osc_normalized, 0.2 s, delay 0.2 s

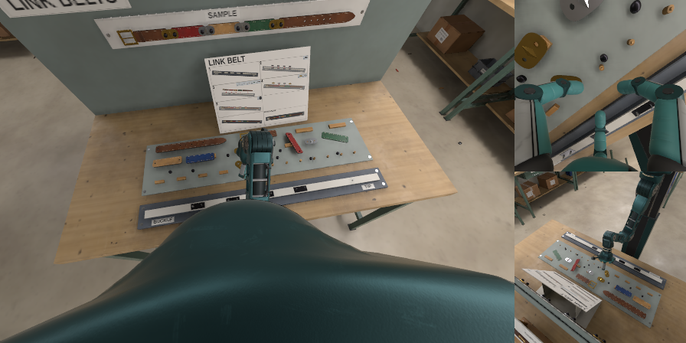R 457 -47 45, -5 -5 -100, -94 -35 6, 57, tips 0 -36 142, 32 18 143, -32 19 143. Base. Head -8 62. Camera 93 -9 713, 46 -7 -89, -15 -99 0

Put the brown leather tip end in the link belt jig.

[0.158, 0.227, 0.003, 0.016, -0.009, 0.158, 0.23, 0.000, 0.000, 0.000, 0.000, 0.000, 0.000, 0.000, 0.000, 0.000, 0.000, 0.000, 0.000, 0.000, 0.000]
